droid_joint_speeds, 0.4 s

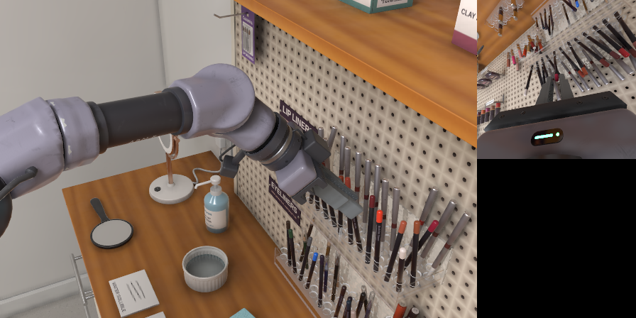R joints -59 27 72 -45 53 37, 459 518 87, 63 33 -70, -41 91 6, 16. Torso joints 254. Camera 509 -97 559, -29 78 -55, 94 34 -1

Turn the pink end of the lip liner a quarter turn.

[0.30, -0.65, 0.86, 1.04, -0.64, -1.12, 0.63, 0.000]
